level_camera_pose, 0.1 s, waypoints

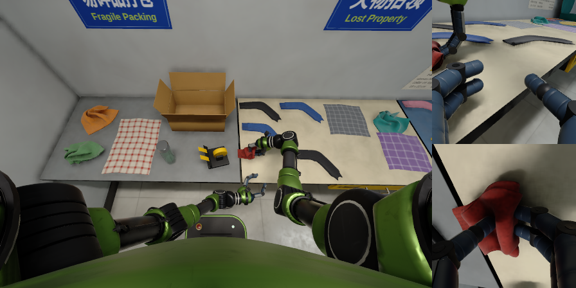R 220 916 434, -31 95 8, 92 32 -24, 19, tips 0 -18 146, 12 19 147, -12 18 147. L 232 901 253, 74 9 67, 67 0 -74, 46, tips 0 32 145, 12 -31 147, -12 -31 146. Base. Head 0 62. Camera 1747, 0 88 47, 100 0 0
R555729359469595508592532476019t500500500i500500500m500500500 L558725313574509567567500426046t500500500i500500500m500500500 B500500500 E500500

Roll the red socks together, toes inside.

R554728359475597506594526478005t500509500i500494500m500493500 L558725313574509567567500426047 E501500
